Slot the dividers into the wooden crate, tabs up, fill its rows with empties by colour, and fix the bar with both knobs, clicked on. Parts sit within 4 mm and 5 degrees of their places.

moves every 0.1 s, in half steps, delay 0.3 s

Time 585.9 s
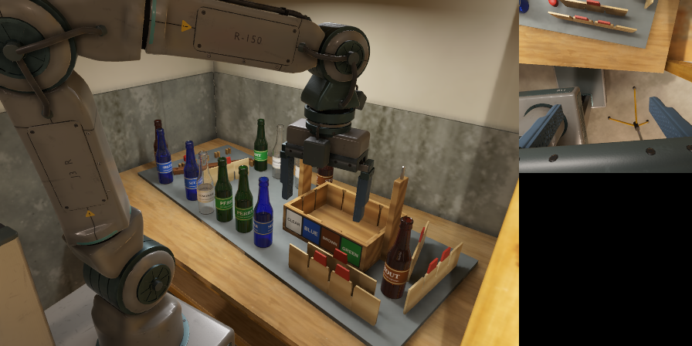C526 R523579378501600500584499446110e439512352

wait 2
R500502500e501492502
Re501484502
Re503474503
Re503470503
Re504462505
Re505458506
Re508454509
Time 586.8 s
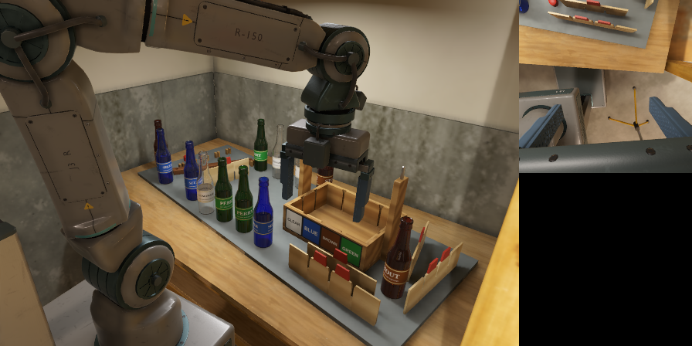C526 R523579378501600500584499446110e439509352

Re509454511
Re509454511
R500500500e510456510
Re509460511
Re509466511
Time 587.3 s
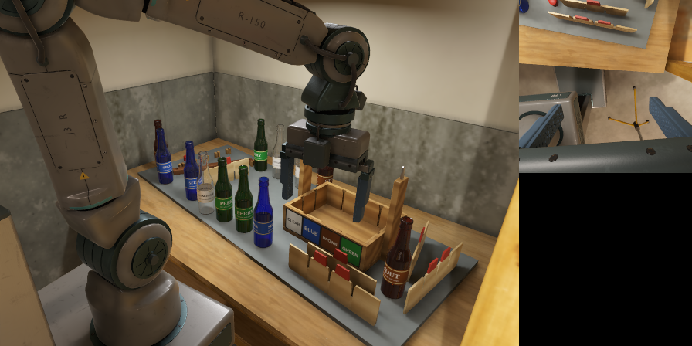C526 R523579378500600500584499446110e440498354

R500498500e508472509
Re505478506
hold
hold
hold
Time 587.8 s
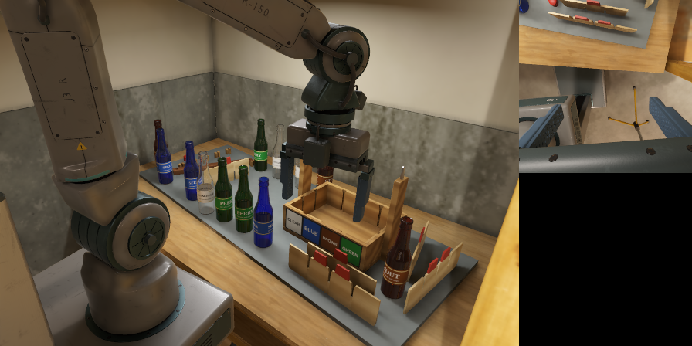C526 R523579378501600500584499446110e443489357

hold
hold
B498500500
B489500500
B473500499
B457500498
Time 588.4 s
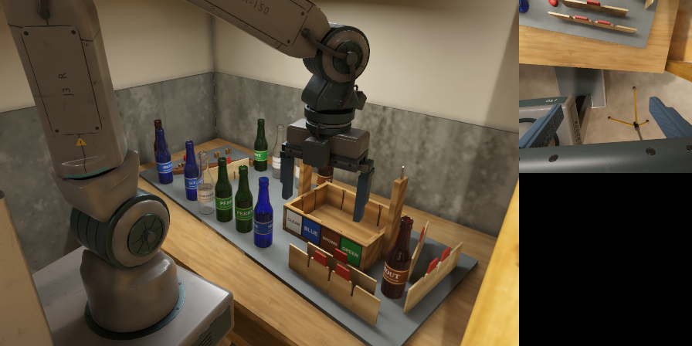C526 R523579378501600500584499446110e443487357

B446500497
B444500497
B448500497
B459500498
B474500498
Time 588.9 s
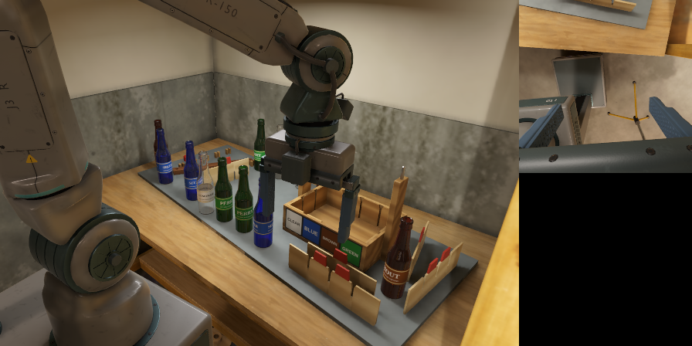C526 R513579362501600500584499446110e435487344

B490500501
B500500509
B502500522
B501500537
B500500549
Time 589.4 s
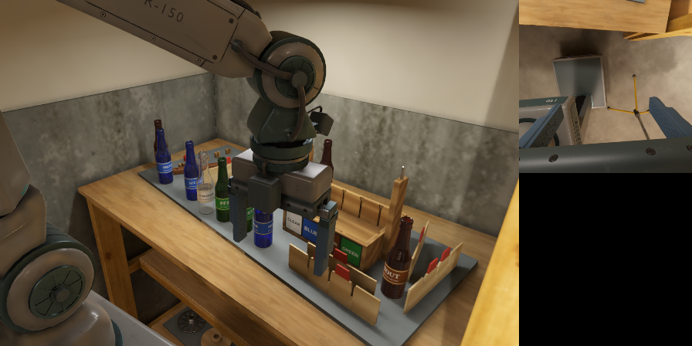C526 R505579349501600500584499445110e425487329

R498500501 B500500559
B499500567
B499500574
R500500500 B500500579
B500500583
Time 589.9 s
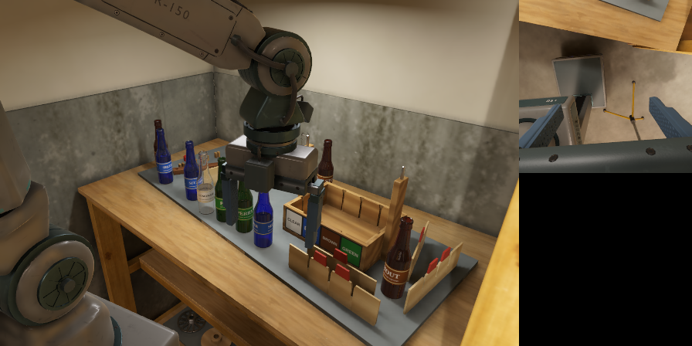C526 R501579363501600500591499459110e425487330

B500500584
B500500583
B500500580
B500500574
B500500566
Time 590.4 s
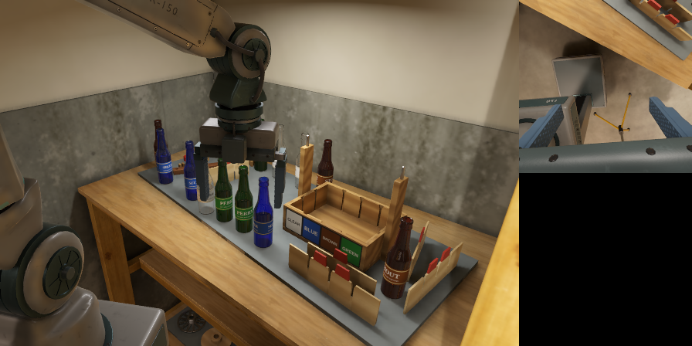C526 R489579384501600500599499486110e425487332

B500500556
B500500546
B500500534
B500500521
R502498498 B501500510
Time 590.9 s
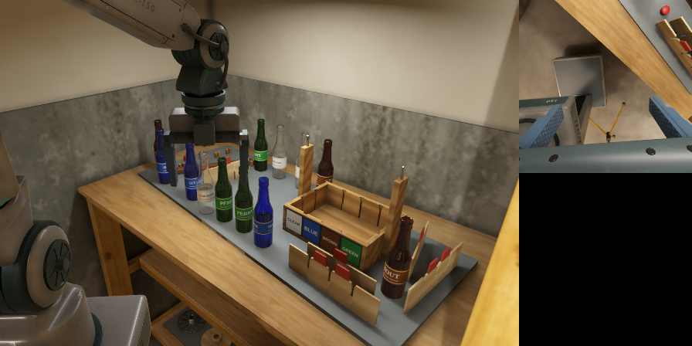C526 R475579399501600500600499509110e425487334

B508500514
B519501530
B529501548
R497502508 B532502553
B528501544
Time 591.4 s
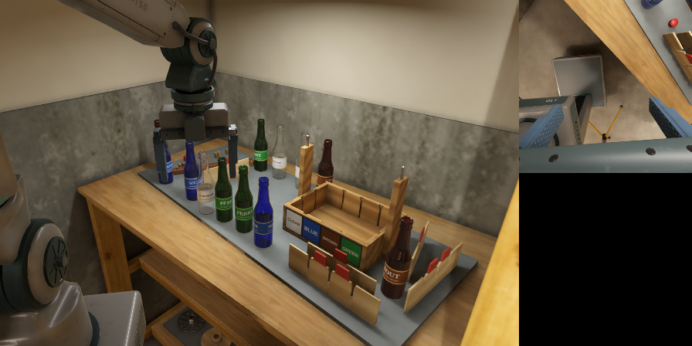C526 R469579406501600501598499518110e424487337

B517501527
B506500505
R503500495 B502500489
B505500477
B511500467
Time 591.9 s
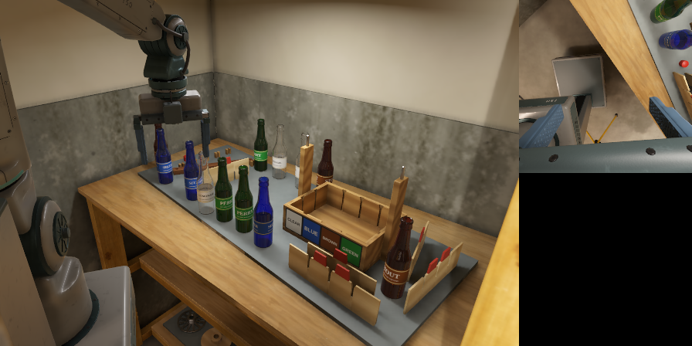C526 R456579424501600500595499531110e421487349

R499500504 B515500458
B518499450
B520499442
B523499435
R500500500 B526498429
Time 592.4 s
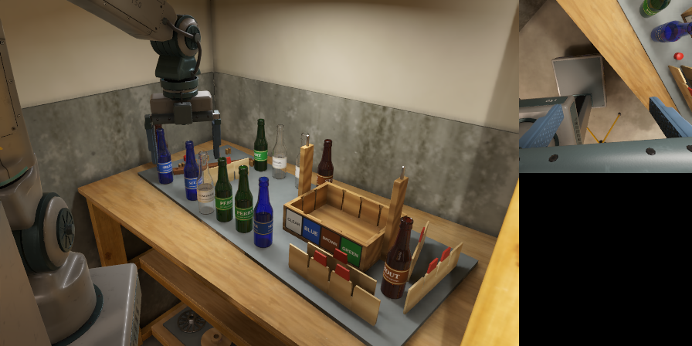C526 R463579423501600500598499521110e421487352

B528498422
B529498417
R502500500 B530498416
R502500500500502500500 B531497413
B532497412
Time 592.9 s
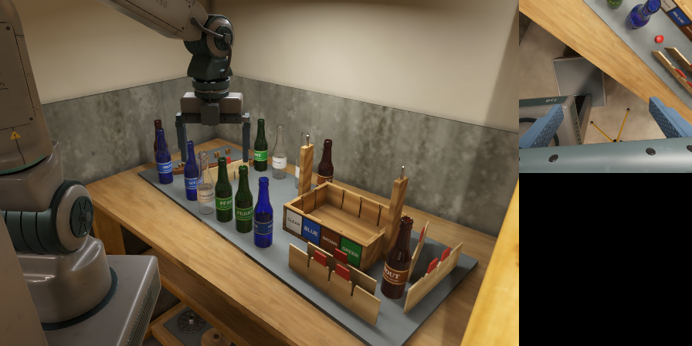C526 R478579422501600500600499497110e420487362

B531497412
B530497416
B529497419
B528498424
B526498430
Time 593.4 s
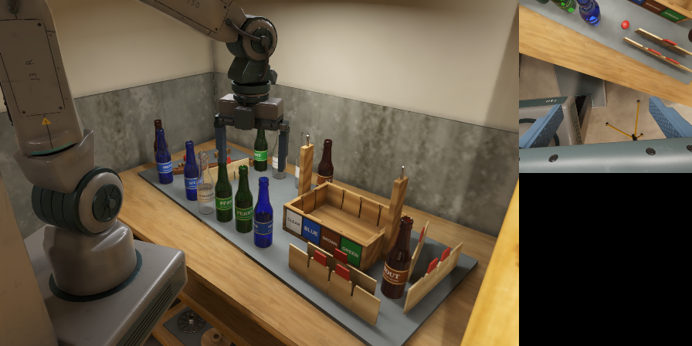C526 R496579415501600500594499466110e423487376

B524498435
B521498442
B518499451
R499500501 B514499461
R499500501500498500500 B511499469
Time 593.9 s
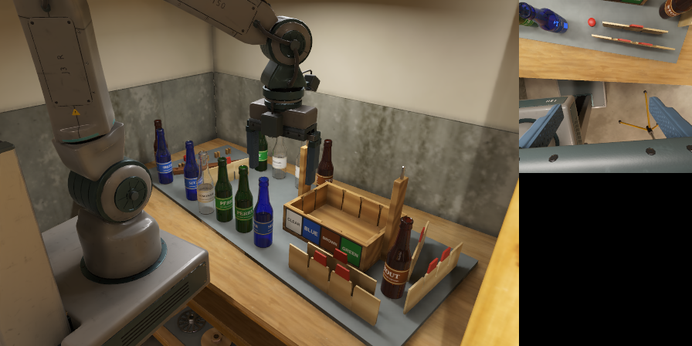C526 R509579406501600500582499443110e428487387

B508499478
B504499488
hold
hold
R524508503 B500500500
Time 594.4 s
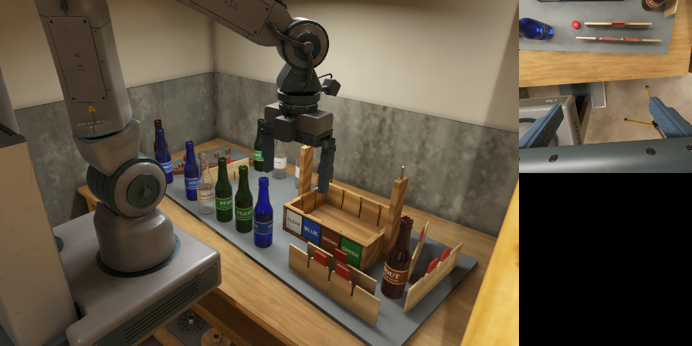C526 R514579401500600500575499434110e432487392

R551516509500502500489
R586528516500504500500
R607532519500506500462
R623538520
R630540521500506500470
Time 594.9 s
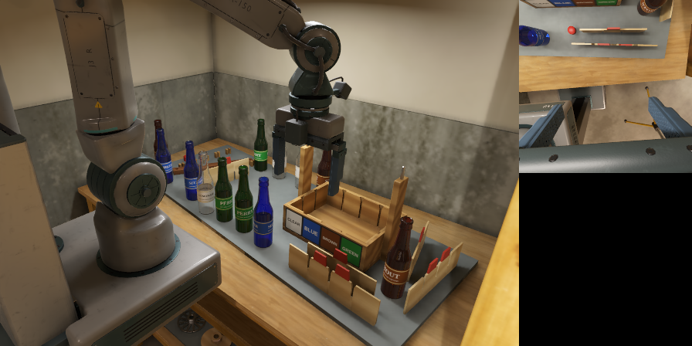C526 R521581402500600500575500434099e438487397

R630542521501506499500
R628540520501506499493
R630540521500506497500
R630540521501506499500
R630540521501506499500
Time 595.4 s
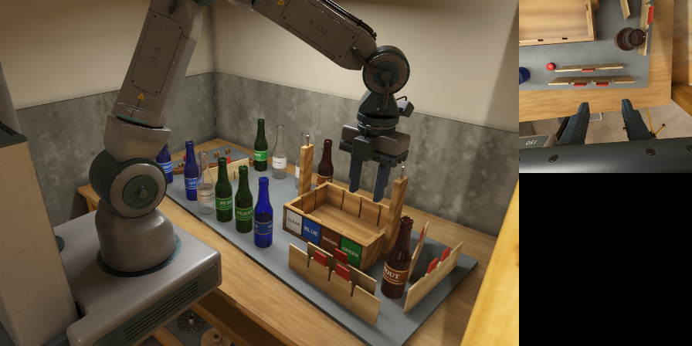C526 R552591407500600500571500430034e471495424

R628540520501506499500
R618544522
R604548519501504499500
R576544512500504497500
R548536506
